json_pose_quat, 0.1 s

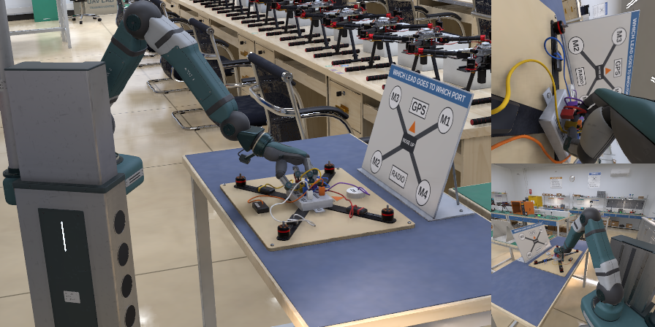R -10 -603 43, -47 -43 -77, 50 -85 17, 2, tips 14 34 106, 18 58 109, 6 45 63. Base. Camera -1808 -1079 705, 90 31 -30, 31 -95 -6
{"arm": {"position": [-0.010, -0.603, 0.043], "rotation": [0.162, 0.915, 0.219, -0.298], "gripper": 0.002, "thumb": [0.014, 0.034, 0.106], "index": [0.018, 0.058, 0.109], "middle": [0.006, 0.045, 0.063]}, "base": [0.000, 0.000, 0.000]}

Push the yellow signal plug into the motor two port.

{"arm": {"position": [-0.012, -0.602, 0.035], "rotation": [0.158, 0.915, 0.220, -0.300], "gripper": 0.000, "thumb": [0.020, 0.053, 0.096], "index": [0.023, 0.039, 0.096]}}
